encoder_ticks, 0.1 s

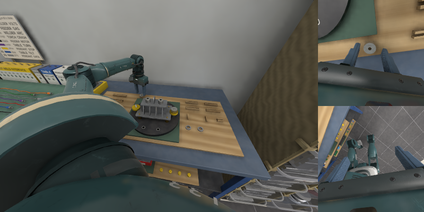R joints 124 46 -74 112 -50 115 -101, 303 -180 344, 0 0 -100, 0 -100 0, 110. L joints 69 83 -71 72 -92 88 6, 394 612 49, -1 0 -100, -30 95 0, 51. Torso joints 357. Base. Head 49 40. Camera 85 64 445, 50 58 -64, 76 -65 0
3453,2572,1208,3326,1484,3356,900,110,2838,2991,1242,2867,1002,3055,2120,51,357,0,0,2048,2606,2502

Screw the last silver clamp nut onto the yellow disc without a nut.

3453,2571,1208,3326,1484,3356,900,110,2831,2985,1238,2861,1003,3043,2115,41,357,0,0,2048,2606,2502
